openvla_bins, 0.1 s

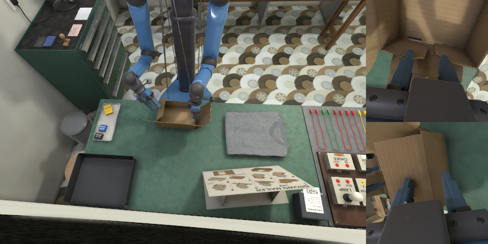R -167 -90 1157, 57 68 46, -75 21 63, 49. L 76 -50 1145, 4 50 86, 12 -86 50, 43. Base. Camera 1088, -6 -44 -90

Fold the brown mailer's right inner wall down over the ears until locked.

133 129 131 130 116 135 135 128 128 128 128 128 128 126 128 128 128
